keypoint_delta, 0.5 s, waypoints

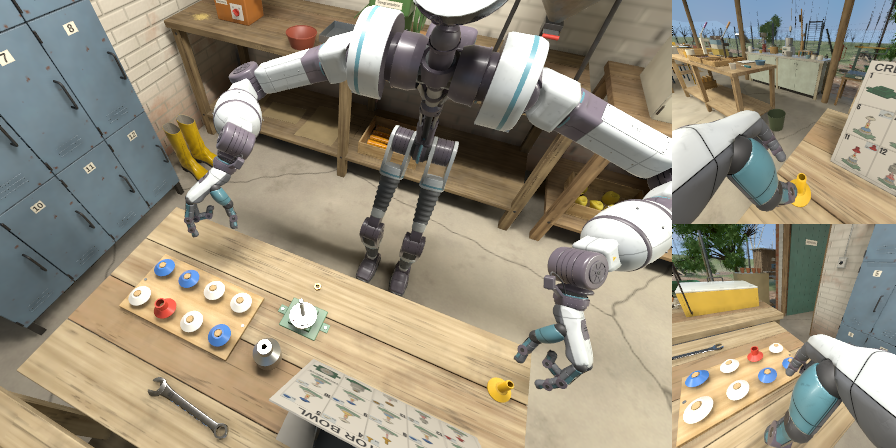R -335 760 564, 13 88 -46, -96 -1 -29, 59, tips 21 4 153, 21 111 155, 9 55 92. L 464 786 191, -48 84 -25, -45 1 89, 23, tips 21 -28 153, 22 -88 155, 9 -55 93. Base. Camera 899, 2 79 61, 100 -2 0

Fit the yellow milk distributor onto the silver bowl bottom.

R620494384533488520562489481i500500500m500500500 L494510497503499496499499504t500499500i500500500m499500500 B500500500
